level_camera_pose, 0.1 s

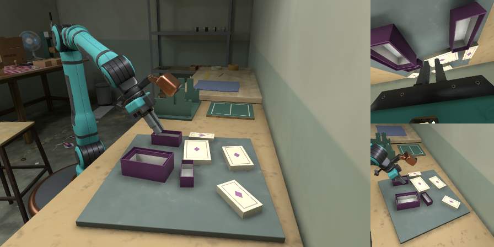R -89 309 720, 55 82 -15, 26 1 97, 14. Camera 421, 0 37 93, 100 0 0
R478577430555582485526501597014

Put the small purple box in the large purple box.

R481579446554583487524500597014
